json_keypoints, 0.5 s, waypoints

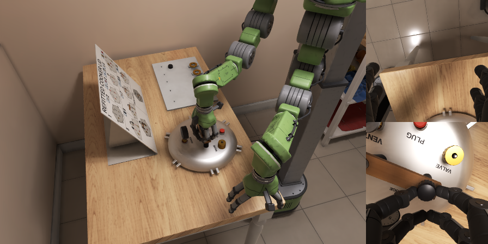R 446 220 889, 0 0 -100, -51 86 0, 21, tips 18 -19 146, 18 18 146, -18 5 142, -18 -7 143. L 356 552 938, 0 -1 -100, 100 -8 0, 126, tips 18 74 147, 18 -74 147, -18 -74 147, -18 74 147. Base. Camera 613 937 1730, -8 -69 -72, -99 15 -3
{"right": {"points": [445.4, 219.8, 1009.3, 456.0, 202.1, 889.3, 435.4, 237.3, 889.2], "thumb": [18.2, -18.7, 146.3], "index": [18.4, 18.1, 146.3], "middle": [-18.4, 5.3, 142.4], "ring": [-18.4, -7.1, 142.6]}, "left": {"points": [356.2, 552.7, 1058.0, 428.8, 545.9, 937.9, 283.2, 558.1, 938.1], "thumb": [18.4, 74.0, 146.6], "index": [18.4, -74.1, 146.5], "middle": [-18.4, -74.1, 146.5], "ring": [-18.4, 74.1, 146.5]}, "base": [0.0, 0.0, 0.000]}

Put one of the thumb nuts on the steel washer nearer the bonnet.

{"right": {"points": [445.0, 201.3, 1009.3, 438.5, 190.8, 889.2, 452.4, 212.8, 889.4], "thumb": [18.3, -7.5, 142.2], "index": [18.4, 1.5, 140.2], "middle": [-18.4, 1.1, 140.0], "ring": [-18.4, -1.6, 140.2]}, "left": {"points": [356.1, 553.1, 1057.8, 428.7, 546.2, 937.7, 283.1, 558.5, 938.0]}, "base": [0.0, -0.1, 0.000]}
